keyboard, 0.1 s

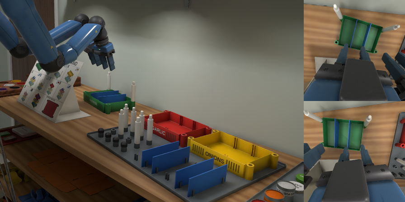R -196 298 1643, 23 93 29, 77 1 -63, 38. L -274 297 1745, 29 93 23, 63 0 -78, 38. Base. Camera 527, 2 27 96, 100 -6 0

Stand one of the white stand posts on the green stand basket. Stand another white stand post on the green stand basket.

R> a3 r1 s2 L> a1 r1 s5
